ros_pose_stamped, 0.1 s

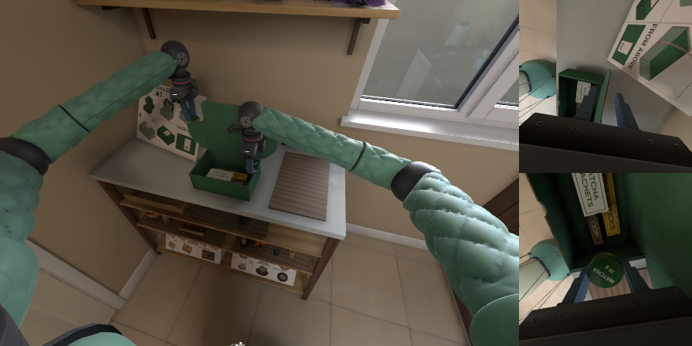R 730 128 129, 0 0 -100, 99 -13 0, 57. L 840 392 258, 1 0 -100, 99 -13 0, 34. Base. Camera 148 17 669, 70 10 -70, 15 -99 0
right_pose: {position: {x: 0.7303, y: 0.1281, z: 0.1285}, orientation: {x: -0.750, y: -0.661, z: 0.002, w: 0.000}}
right_gripper: {position: 0.0573}
left_pose: {position: {x: 0.8402, y: 0.3921, z: 0.2576}, orientation: {x: 0.753, y: 0.658, z: 0.002, w: 0.002}}
left_gripper: {position: 0.0339}
base: {forward: 0.0000, left: 0.0000, turn_left: 0.000}

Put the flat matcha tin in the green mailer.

right_pose: {position: {x: 0.7369, y: 0.1742, z: 0.1170}, orientation: {x: -0.750, y: -0.661, z: -0.001, w: 0.000}}
right_gripper: {position: 0.0525}
left_pose: {position: {x: 0.8402, y: 0.3922, z: 0.2576}, orientation: {x: 0.753, y: 0.658, z: 0.002, w: 0.002}}
base: {forward: 0.0000, left: -0.0002, turn_left: 0.000}
